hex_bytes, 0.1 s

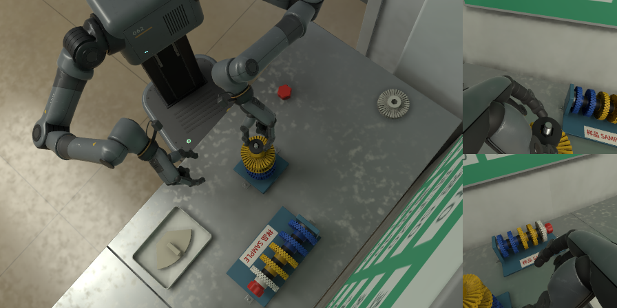R -259 1300 359, 68 71 19, 18 9 -98, 37, tips 17 9 124, 27 82 125, 6 44 74, -13 40 66. L -83 1303 429, -18 77 -62, -98 -8 19, 23, tips 17 -17 124, 26 -69 125, 6 -45 64, -14 -43 56. Base. Camera 1534, -12 95 29, 99 12 0

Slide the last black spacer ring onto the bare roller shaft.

8008008008008008009C9800800800800800800800800800800800800800800800800800800E9A800800800800800800800800800800800800800800800
